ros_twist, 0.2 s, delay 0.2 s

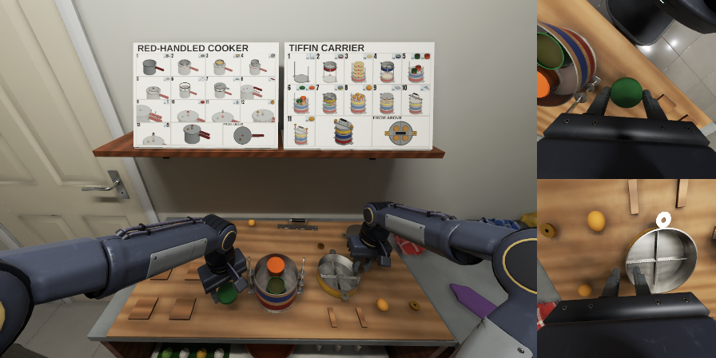R 456 -302 83, -1 0 -100, 5 100 0, 24. L 362 114 113, 0 0 -100, -56 83 0, 57. Base. Head 0 31. Camera 63 -1 653, 86 0 -51, 0 -100 0

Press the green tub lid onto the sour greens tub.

right_twist: {linear: {x: 0.000, y: 0.000, z: 0.000}, angular: {x: 0.00, y: 0.00, z: 0.00}}
right_gripper: {position: 0.024}
left_twist: {linear: {x: 0.031, y: -0.168, z: 0.040}, angular: {x: 0.00, y: 0.00, z: -0.71}}
left_gripper: {position: 0.047}
cmd_vel: {linear: {x: 0.000, y: 0.000}, angular: {z: 0.00}}
head: {pan: 0.00, tilt: 0.00}
